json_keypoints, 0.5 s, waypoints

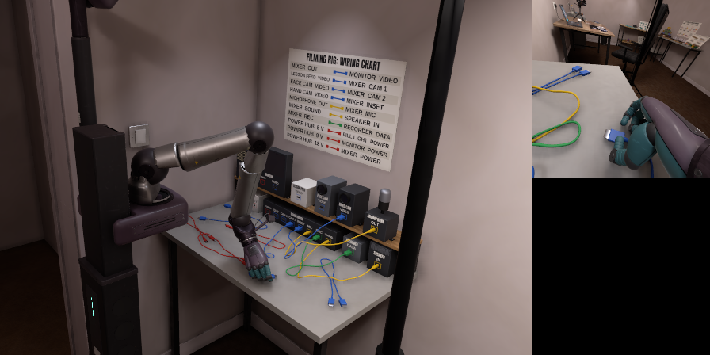R 353 -267 7, 30 -29 -91, -57 -82 7, 12, tips 17 26 104, 18 62 108, 6 44 74, -10 40 66, -21 39 60. Base. Camera -594 -1186 858, 66 67 -34, 72 -69 5
{"arm": {"points": [317.5, -232.0, 116.2, 362.5, -253.5, 5.9, 344.3, -279.9, 8.2], "thumb": [17.3, 25.7, 104.2], "index": [17.8, 62.2, 108.1], "middle": [6.5, 43.7, 74.0], "ring": [-10.0, 40.2, 65.8], "little": [-21.4, 39.0, 59.7]}, "base": [0.0, 0.0, 0.000]}

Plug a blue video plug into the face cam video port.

{"arm": {"points": [310.1, -246.6, 112.1, 365.7, -249.3, 4.3, 347.8, -279.4, 1.5], "thumb": [15.9, 23.2, 106.0], "index": [18.4, 61.8, 108.0], "middle": [6.4, 43.6, 74.4], "ring": [-9.9, 40.3, 65.0], "little": [-21.1, 39.0, 59.8]}}
